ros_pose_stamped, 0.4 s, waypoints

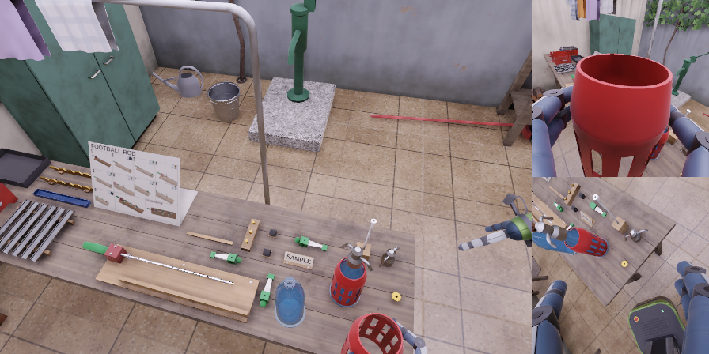R 494 -254 381, 51 15 -85, -32 -88 -34, 126, tips 0 -75 146, 12 74 147, -12 74 147. L 576 187 486, 95 -25 -18, -26 -97 0, 94, tips 0 56 145, 12 -56 146, -12 -56 146. Base. Camera 589 442 1217, 45 -46 -76, -76 -65 -5
right_pose: {position: {x: 0.4942, y: -0.2540, z: 0.3813}, orientation: {x: -0.940, y: 0.202, z: -0.243, w: 0.131}}
right_gripper: {position: 0.1261}
right_thumb: {thumb_x: 0.0000, thumb_y: -0.0749, thumb_z: 0.1456}
right_index: {index_x: 0.0115, index_y: 0.0736, index_z: 0.1467}
right_middle: {middle_x: -0.0115, middle_y: 0.0736, middle_z: 0.1467}
left_pose: {position: {x: 0.5764, y: 0.1872, z: 0.4862}, orientation: {x: 0.762, y: -0.100, z: 0.635, w: 0.084}}
left_gripper: {position: 0.0943}
left_thumb: {thumb_x: 0.0000, thumb_y: 0.0556, thumb_z: 0.1451}
left_index: {index_x: 0.0115, index_y: -0.0558, index_z: 0.1462}
left_middle: {middle_x: -0.0115, middle_y: -0.0559, middle_z: 0.1463}
base: {forward: 0.0000, left: 0.0000, turn_left: 0.000}

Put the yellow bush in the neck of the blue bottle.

right_pose: {position: {x: 0.4947, y: -0.2509, z: 0.3818}, orientation: {x: -0.940, y: 0.202, z: -0.244, w: 0.129}}
left_pose: {position: {x: 0.5770, y: 0.1905, z: 0.4856}, orientation: {x: 0.761, y: -0.099, z: 0.635, w: 0.085}}
left_gripper: {position: 0.0794}
left_thumb: {thumb_x: 0.0000, thumb_y: 0.0188, thumb_z: 0.1412}
left_index: {index_x: 0.0115, index_y: -0.0247, index_z: 0.1453}
left_middle: {middle_x: -0.0115, middle_y: -0.0248, middle_z: 0.1453}
base: {forward: 0.0160, left: 0.0628, turn_left: -0.087}
